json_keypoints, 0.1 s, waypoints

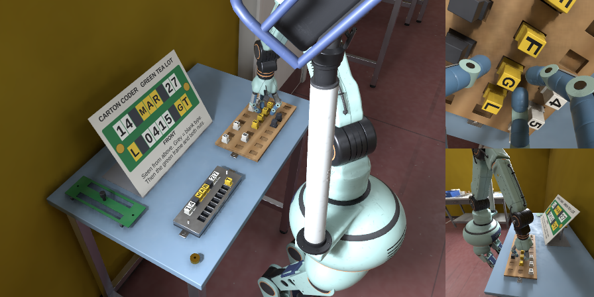R 390 -191 38, 0 0 -100, 98 21 0, 31, tips 0 -40 147, 13 8 147, -13 8 146. Base. Camera -329 809 1049, 48 -52 -71, -74 -68 0
{"arm": {"points": [389.9, -191.0, 157.6, 364.8, -195.8, 37.6, 414.4, -185.2, 37.5], "thumb": [0.0, -39.8, 146.7], "index": [13.4, 7.7, 146.6], "middle": [-12.7, 7.6, 146.0]}, "base": [0.0, 0.0, 0.000]}

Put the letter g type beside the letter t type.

{"arm": {"points": [390.0, -191.0, 157.6, 370.6, -194.6, 37.6, 408.8, -186.5, 37.5], "thumb": [0.0, -25.8, 146.7], "index": [5.4, 3.7, 145.6], "middle": [-5.7, 3.6, 146.0]}, "base": [-0.7, -0.3, 0.000]}
